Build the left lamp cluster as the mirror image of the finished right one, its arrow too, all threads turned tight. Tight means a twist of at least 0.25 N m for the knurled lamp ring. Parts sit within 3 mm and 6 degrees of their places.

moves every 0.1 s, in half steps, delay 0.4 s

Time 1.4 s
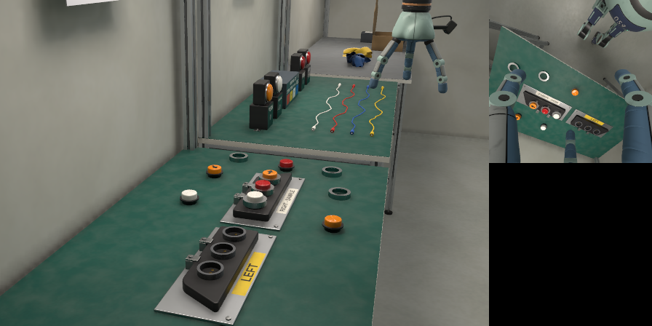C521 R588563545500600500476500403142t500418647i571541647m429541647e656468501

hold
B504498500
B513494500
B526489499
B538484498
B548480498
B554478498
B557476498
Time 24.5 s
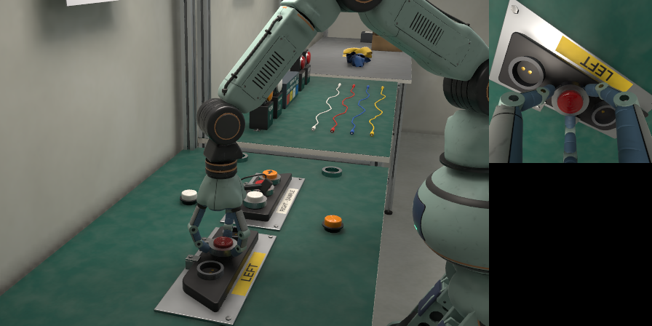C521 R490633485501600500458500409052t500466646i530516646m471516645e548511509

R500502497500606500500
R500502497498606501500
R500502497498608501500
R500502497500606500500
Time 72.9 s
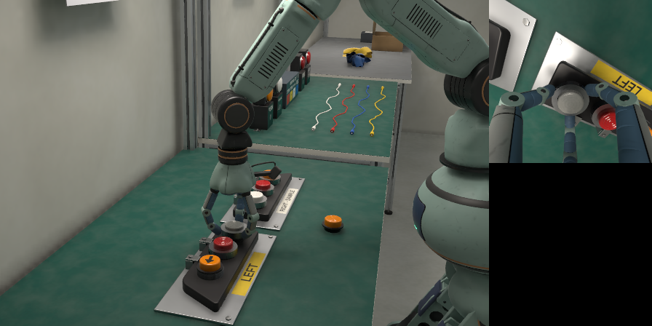C521 R494633503501600499444500417051t500465646i530516646m471515646e549506519

R500502497500610500500
R500502497500608500500
R499502496498608501500
R499502496498610501500
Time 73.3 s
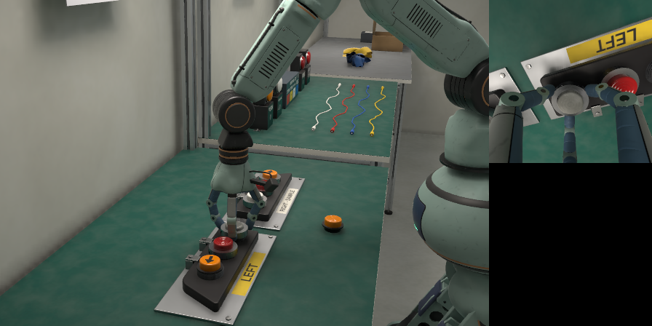C521 R495633504501600498401501483052t500465646i529516645m470515646e549506519

R499502496500610500500
R497502497500608500500
R497502497501608502500t501516495i480485491
R497502497501608502500
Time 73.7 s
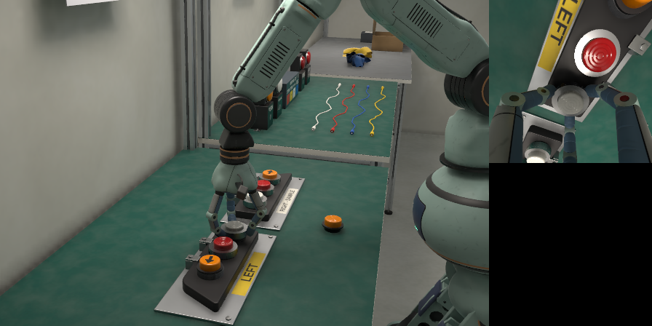C521 R495634504499600498414500551051t500466646i529517645m470516646e550505519

R497502497500608503500
R497502497500608503500
R497502497500608500500
R497502497500604500500
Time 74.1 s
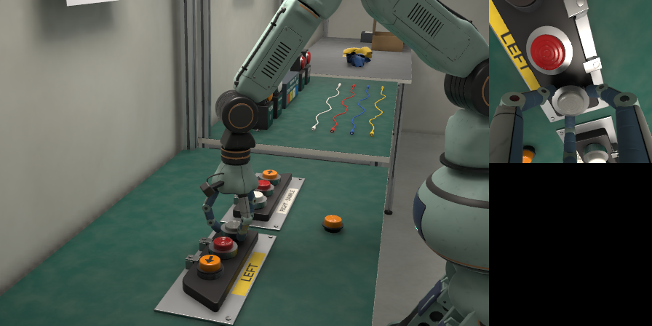C521 R495634503499600500487500599051t500467646i529517646m470516646e550505519

R497502500501594502500
R497502500501578502500
R499502498501546502500
hold
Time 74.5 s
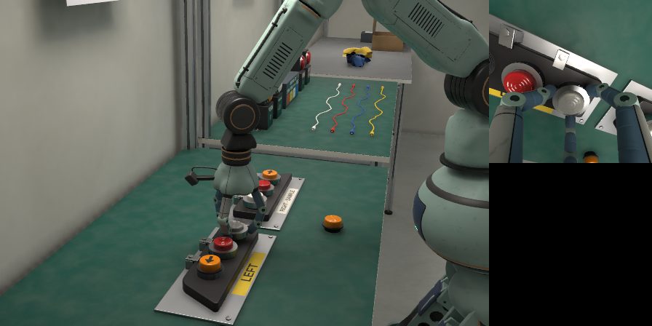C521 R495634503499600500554500584051t500467646i530517646m471517646e550505518

R497500500500502500500
hold
hold
Rt501512496i484489493m514492495
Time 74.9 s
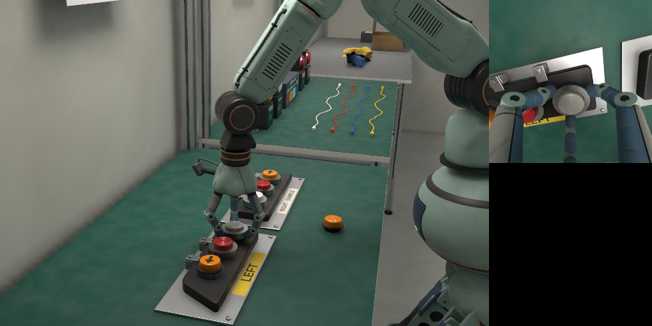C521 R495634503498600501587501550051t500467646i531517646m471517646e550505518

R499498498500494500500t500504499i494496499m505497499
R499494498500468500500t500499500i501500500m499500500
R500488500502436499500t500497500i502501500m497502500
R503488500502412499500t500496500i503501500m497502500
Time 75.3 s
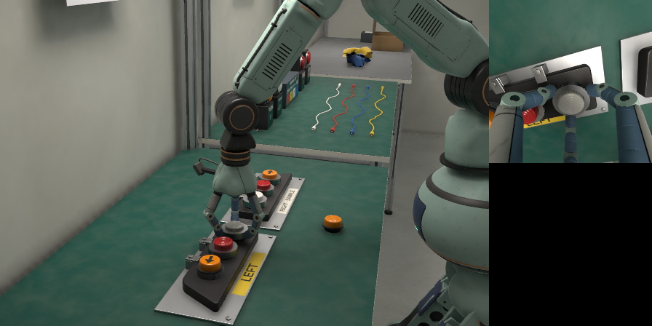C521 R495634503499600501587501550052t500467646i531517646m471517646e550505518

R503492500499398498500
R503498500499392498500m498501500
R500500500499390498500t500498500m498501500
R500500500499390498500
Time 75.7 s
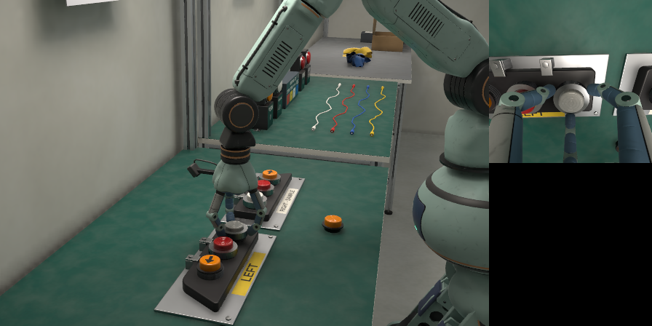C521 R495632503499600501551500586058t500463646i533519646m468519646e551504518

R500500500499390498500
R500500500500392500500
R500500500500392500500i500501500
R500500500500390500500
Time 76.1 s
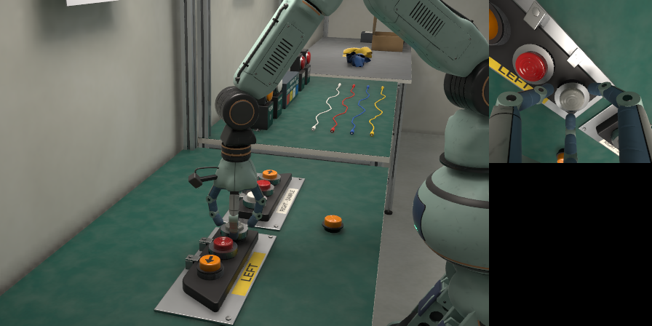C521 R495632503500600500482500598061t500461646i534519646m467519646e551504519

R500500500499390498500
R500500500499392498500
R500500500500390500500
R500500500500392500500
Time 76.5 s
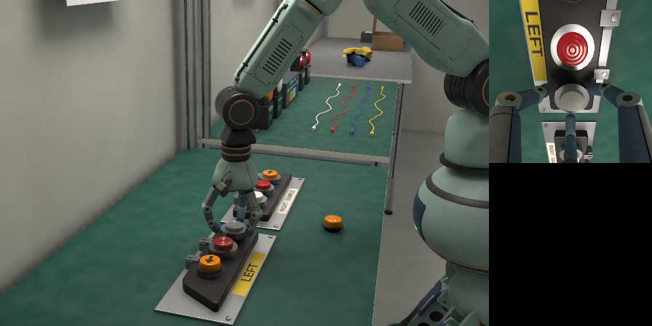C521 R495631503499600500416500554062t500461646i534520646m466520646e551504519

R500500500500390500500
R500500500499390498500
R500500500499392498500
R500500500500390500500
